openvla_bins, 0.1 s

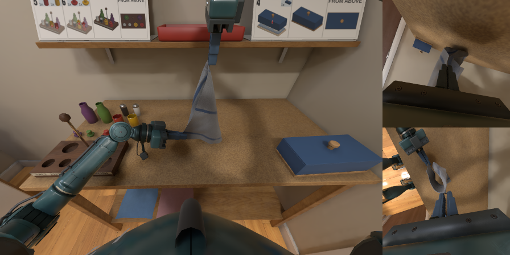R 56 -183 337, 0 60 80, 1 -80 60, 6. L -30 32 488, 91 9 40, -31 -48 82, 2. Base. Head 0 41. Camera 476, 0 -75 -66

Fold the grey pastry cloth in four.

130 129 128 128 128 128 15 123 125 126 129 125 134 0 128 128 128 128 128
